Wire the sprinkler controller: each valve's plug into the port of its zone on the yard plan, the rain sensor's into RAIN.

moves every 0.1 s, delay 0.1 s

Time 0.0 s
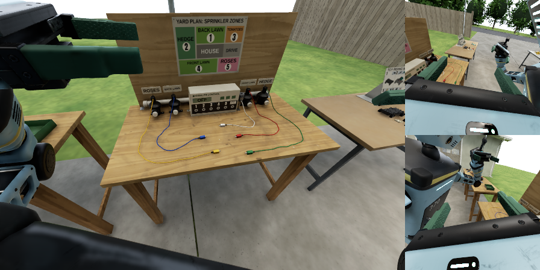C543 R560525279400507501499461592110e616593249 L481505301594508535534507406110e392566299

hold
B502499501
B507495505
B513490509
B519485514
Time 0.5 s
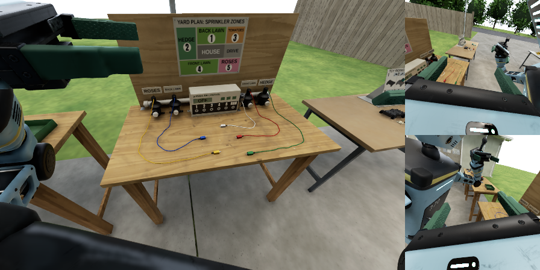C543 R560525279400507501499461592110e616593248 L481505301594507535534507406110e393566300

B526480518
B532476522
B536473525
B540470527
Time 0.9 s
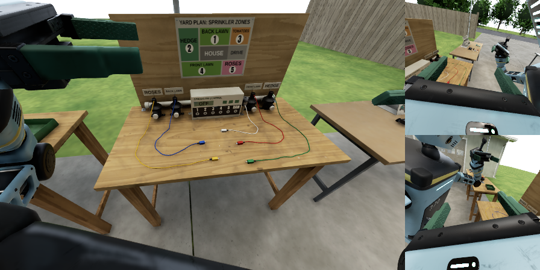C543 R560525279400507501499461592110e615593246 L481505301594508535534507406110e391566299

B543468529
B545467531
B547466533
B546466532
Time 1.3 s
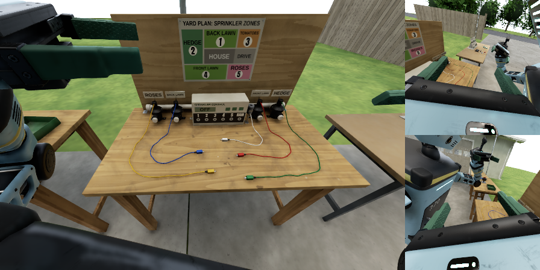C543 R560525279400507501499461592110e614593245 L481505301594508535534507406110e391566299

B546466532
B544467531
B542468529
B539471527
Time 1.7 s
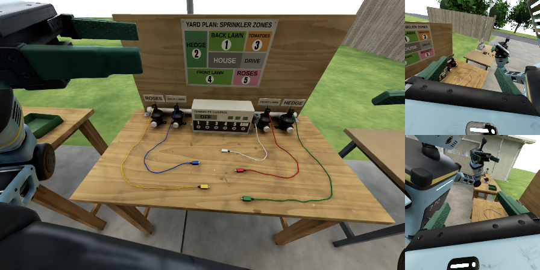C543 R560525279400507501499461592110e614593245 L481505301594508535534507406110e391566298

B534475524
B530478521
B524482516
B517486512
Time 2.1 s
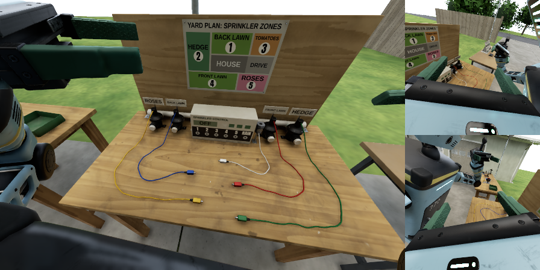C543 R560525279400507501499461592110e615593247 L481505301594508535534507406110e391566298

B511491508
B505496504
hold
hold
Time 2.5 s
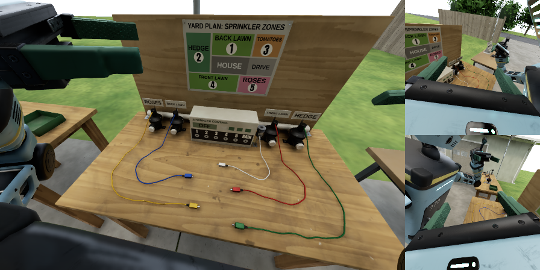C543 R560525279400506501499461592110e616593248 L481505301594508535534507406110e392566299

hold
hold
hold
hold
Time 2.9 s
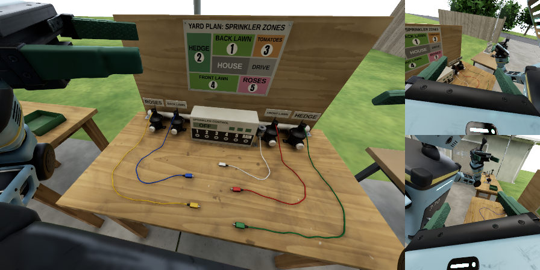C543 R560525279400507501499461592110e616593249 L481505301594508535534507406110e392566299

hold
R501500502497500503460
R503499504493500505460
R505499506490499508460
R506498508488499510460
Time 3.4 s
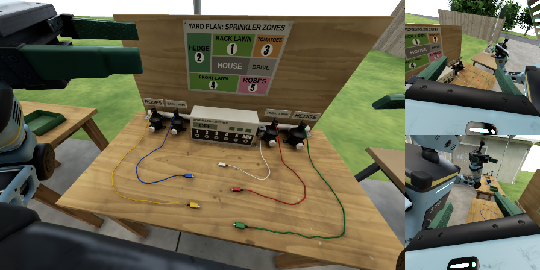C543 R561525280400503501500465594089e616594248 L481505301594508535534507406110e392566299

R506498510487499511470
R506498510486499512500
R506499510486500512500
R506499511486501512500
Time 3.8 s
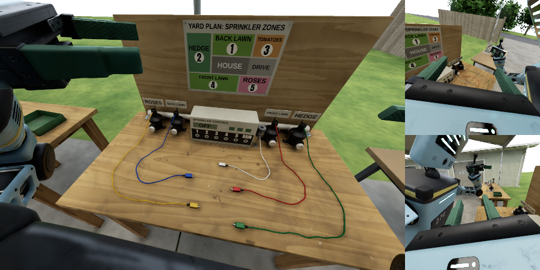C543 R564524284401486500502485599045e613599245 L481505301594508535534507406110e392566299

R505499511485500512500
R505499511485500512500
R505500512486501512500
R504501513486502512500
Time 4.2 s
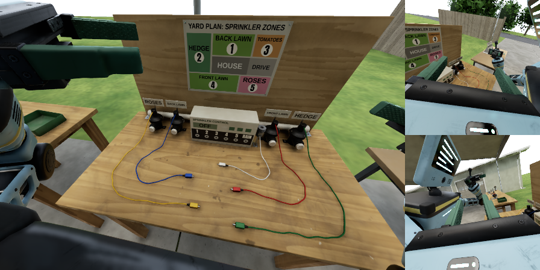C543 R566524289405469506503509600045e610604241 L481505301594508535534507406110e392566299

R502502514486502512500
R502503514486502512500
R501504514486502512500
R500505515486502512500
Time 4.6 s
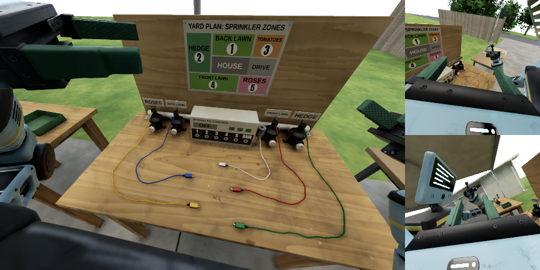C543 R568524295413454516502530595045e607608236 L481505301594508535534507406110e392566299

R500506516486503512500
R499507516486504512500
R499509517486504512500
R498510517486504511500
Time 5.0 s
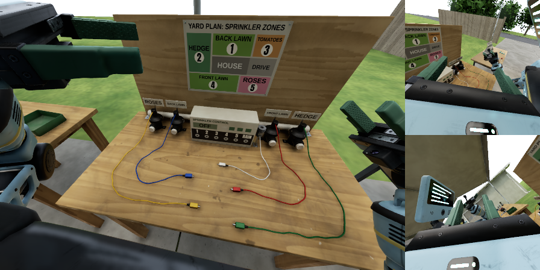C543 R568527302423444531498550586045e603613231 L481505301594508535534507406110e392566299

R498511518485504511500
R497513519485504511500
R497516519486504511500
R497518520485504511500
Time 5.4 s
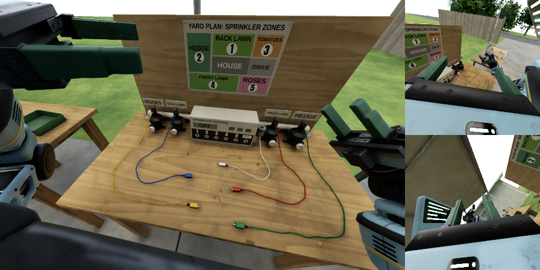C543 R567532310436440548492568573045e601615225 L481505301594508535534507406110e392566299

R497521521485504510500
R496524521485504509500
R494528521484504510500
R493530520484504510500
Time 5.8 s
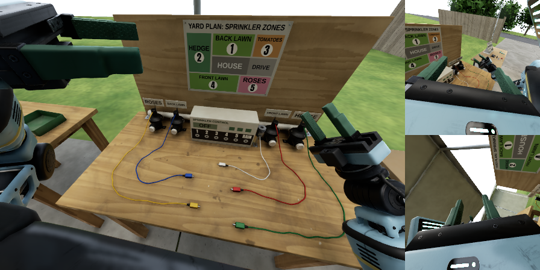C543 R565541319448444565484581557045e603615220 L481505301594508535534507406110e392566299

R492533519484504509500
R491534517484504508500
R489536516484504508500
R489537514483504508500
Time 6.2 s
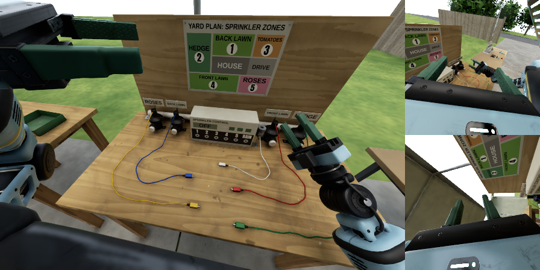C543 R561555328460455580474589537045e612609219 L481505301594508535534507406110e392566299

R489536512482504506500
R490536511482503504500
R491534510482503503500
R491532509481502502500
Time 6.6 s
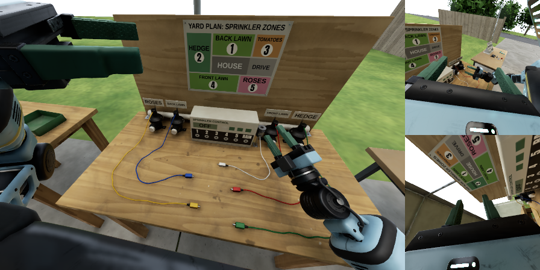C543 R556571334468475591466593514045e621600224 L481505301594508535534507406110e392566299

R492530508481501501500
R493528507481500500500e509480521
R492525505481500500500e508479522
R492522504481499500500e506481522
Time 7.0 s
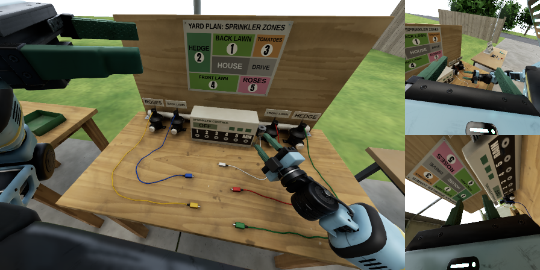C543 R552585337470501595464593488045e625592233 L481505301594508535534507406110e392566299

R492519504481498500500e504482521
R492518503481498500500
R491516501481498500500
R490516500481498499500
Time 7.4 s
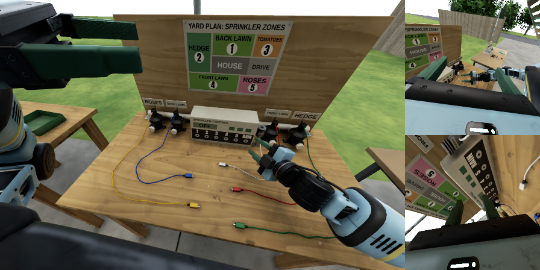C543 R549594339468528591465585461045e627585242 L481505301594508535534507406110e392566299

R491514500481497499500
R492514500481497499500
R492514500481497499500
R491514499481497499500
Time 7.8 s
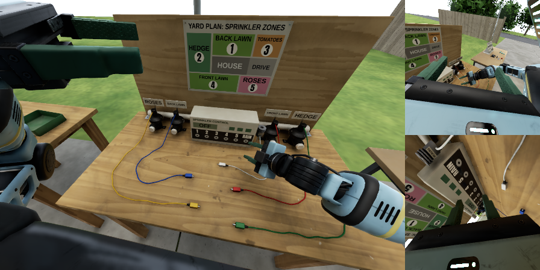C543 R545601339465553577468571437045e626578251 L481505301594508535534507406110e392566299

R491513499481496499500
R492513500481496500500
R492513500481496500500
R492512501481496499500
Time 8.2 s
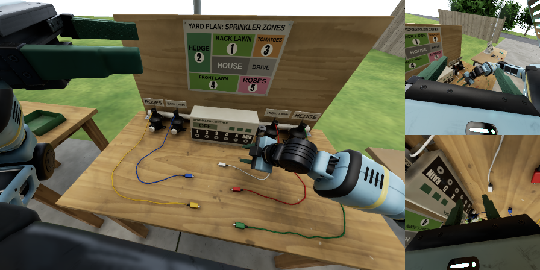C543 R541607339462573557474550418045e622573260 L481505301594508535534507406110e392566299

R492511502482496499500
R492511502482496500500
R492510503482496501500
R492509503482496500500
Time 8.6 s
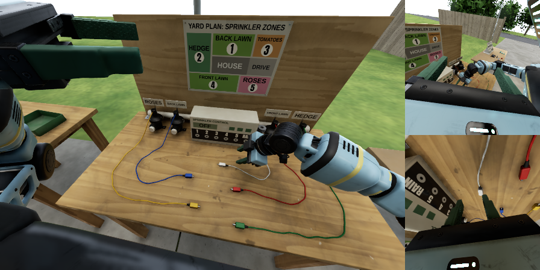C543 R537612340460586531480525405045e615571269 L481505301594508535534507406110e392566299

R493507502485497500500
R495505502489497500500
R498502502494498500500
R499501501497499500500
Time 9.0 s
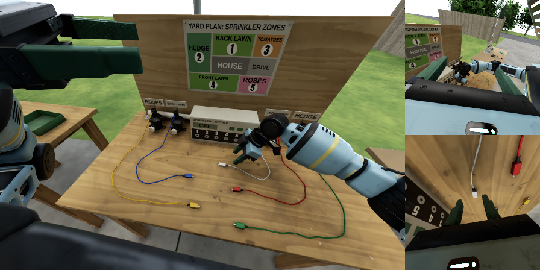C543 R534615341458591509485503401045e606570276 L481505301594508535534507406110e392566299

hold
hold
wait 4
L501500498500501500500
L503500496499503500500
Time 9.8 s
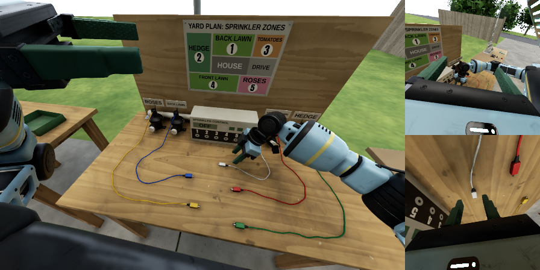C543 R534615341458591506486500401045e604570277 L481505301594508535534507406110e392566299

L505500493498506499500e500501499
L507500491497508498500e498501498
L508500488497509498500e499501499
L509499486496511497500e500502500
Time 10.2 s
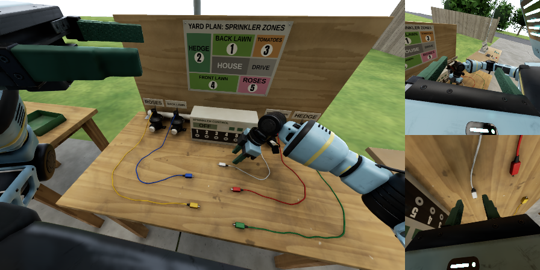C543 R534615341458591506486500401045e604570277 L483505299596507527526504404110e392567299

L509496483495514496500e500502499
L509495482493515495500e500502499
R500500500 L507492481492516494500e500502499
L506490481490517492500e500503499
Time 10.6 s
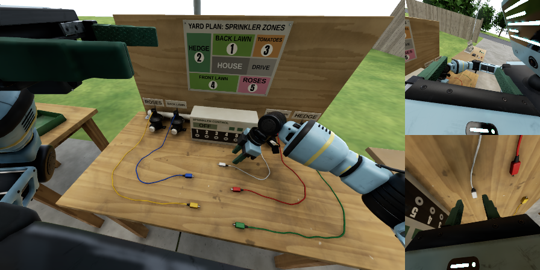C543 R534615341458591506486500401045e604570277 L487504291600503507507496400110e392567299

L504486482488516491500e500503499
L502483485486516489500e501504499
L499479490484516488500e501504499
L497476496481515487500e501505499
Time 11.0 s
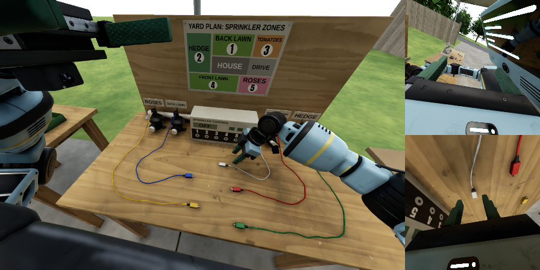C543 R534615341458591506486500401045e604570277 L489498283598488482480479404110e392568299

L495474504478514485500e500504498
L494473514475512485500e500505498
L494474524473508485500e501505499
L494476535471506485500e501505499
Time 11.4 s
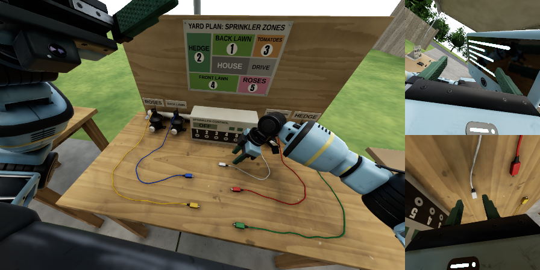C543 R534615341458591506486500401045e604570277 L487486285587460471454457422110e392570298

L495484547468504487500e500506498
L497491556466501489500e500505498
L499502564464498491500e500505497
L502514570463496493500e499505497
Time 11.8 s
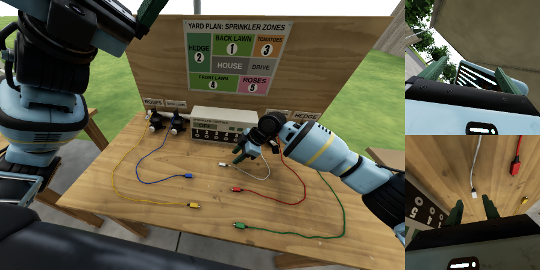C543 R534615341458591506486500401045e604570277 L485479305575434492439437451110e393572297

L504528572463494497500e499505498
Re501498500 L507543573461493501500e499505498
L509557571459492504500e499504497
L509568562461492507500e499504497
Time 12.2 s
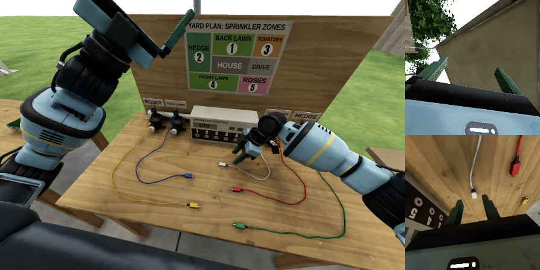C543 R534615341458591506486500401045e605569277 L487490337569438537438423487110e393574296

L509580552462493510500e499504497
L508586540463494512500e499504498
L506590528463496515500e499503498
L504592516465498516500e500503498
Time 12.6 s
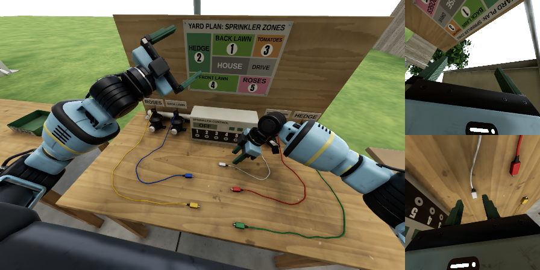C543 R534615341458591506486500401045e605569277 L491524360569479569448420528110e392576295

L502590503467499517500e500502498
L499587493468500518500e500503498
L496581483469502518500e500502499
L493574476471504517500e499503499
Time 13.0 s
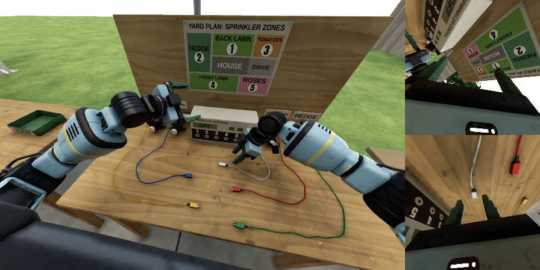C543 R534615341458591506486500401045e605569277 L491565363566533567466433567110e392578294

L491566471474505516500e499503498
L490557468476506514500e500502498
L490547467478506513500
L489540467480507512500
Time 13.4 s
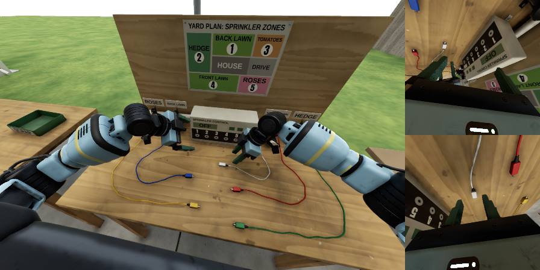C543 R534615341458591506486500401045e605569277 L488594351558571541485460591110e392579293

L489532469482507510500
L490526472484506509500
L491521475487505507500
L492515479489504506500
